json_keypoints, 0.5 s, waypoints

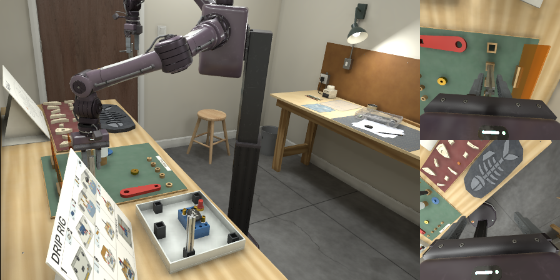R 504 -183 393, 0 0 -100, 0 -100 0, 110. L 411 517 107, 0 0 -100, 82 58 0, 30. Base. Camera -58 1468 655, 8 -92 -39, -99 -12 8
{"right": {"points": [504.0, -182.6, 513.3, 503.8, -117.7, 393.3, 503.8, -247.7, 393.3]}, "left": {"points": [411.0, 516.4, 226.9, 431.3, 531.1, 107.0, 390.9, 502.4, 106.9]}, "base": [0.0, 0.0, 0.000]}

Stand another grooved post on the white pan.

{"right": {"points": [504.3, -182.5, 513.0, 504.1, -117.4, 393.1, 504.1, -247.4, 393.0]}, "left": {"points": [411.4, 515.5, 226.8, 419.5, 522.3, 106.8, 403.2, 510.8, 106.7]}, "base": [0.0, -0.2, 0.000]}
